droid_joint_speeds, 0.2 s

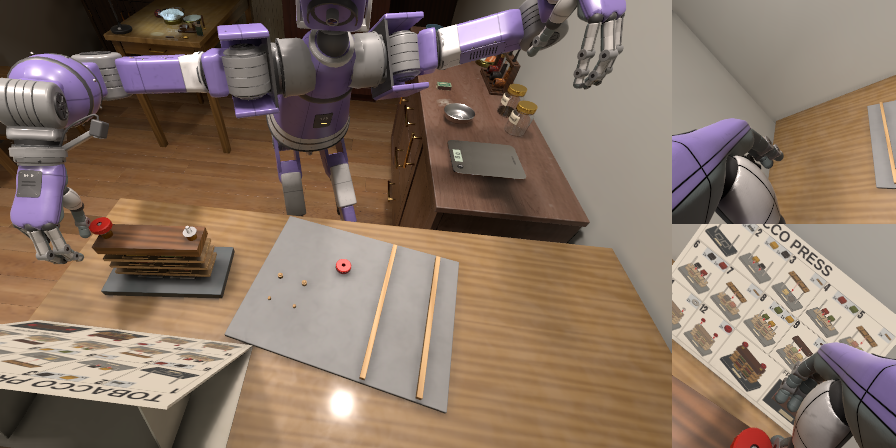R joints 134 109 -84 110 80 -72 19, 391 -535 977, 0 0 -100, 96 -30 0, 32, tips 12 29 123, 24 76 125, 6 76 125, -10 41 66. L joints 161 67 -71 106 96 -109 40, 419 300 1215, 0 0 -100, -100 0 0, 96, tips 15 12 123, 21 -106 124, 4 -106 125, -13 -107 122. Torso joints 333. Base. Camera 836 -227 1438, -61 22 -76, 29 96 4

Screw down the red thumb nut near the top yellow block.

[0.29, 0.12, -0.19, 0.19, 0.08, -0.08, -0.21, 0.53, -0.003, -0.025, 0.004, 0.000, 0.000, 0.000, 0.000, 0.000, 0.000, 0.000, 0.000, 0.000, -0.02, 0.01, -0.01, 0.01, -0.01, 0.02, 0.00, 0.00, 0.000, 0.000, 0.000, 0.000, 0.000, 0.000, 0.000, 0.000, 0.000, 0.000, 0.000, 0.000, 0.006, 0.000, 0.000, 0.00]
